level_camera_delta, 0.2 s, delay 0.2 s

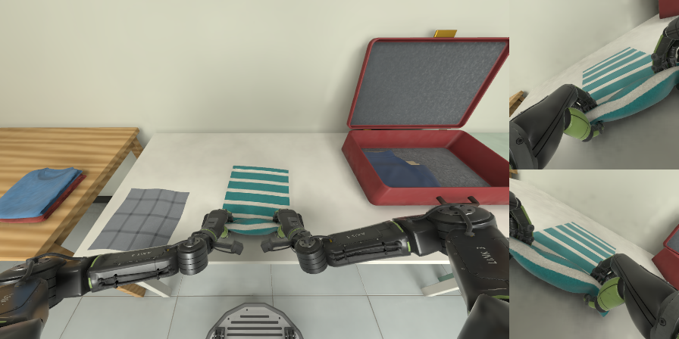R 80 603 303, -21 95 25, 1 -26 97, 30, tips 15 23 125, 21 68 126, 5 68 126, -12 68 121, -28 70 110. L -91 603 302, 20 94 26, -1 27 -96, 25, tips 15 -27 124, 21 -66 126, 4 -66 125, -12 -66 122, -28 -68 109. Base. Head 0 46. Camera 624, 0 72 70, 100 0 0

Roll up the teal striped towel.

R501501504505501500476t499509500i500493500m499494500r500494500l500493500 L500499504504499500475t504462485i499518493m501508497r500503500l500504500 B500500500 E500499
